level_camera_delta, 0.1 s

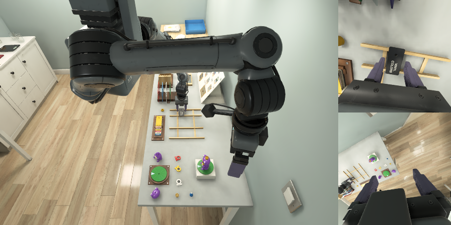R 154 449 269, 0 100 0, -28 0 -96, 94. L 47 1066 1056, 0 100 0, 100 0 -2, 50. Base. Camera 1109, -3 72 69, 100 5 0

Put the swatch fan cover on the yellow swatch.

R500500500 L500507500500500500500 B500500500
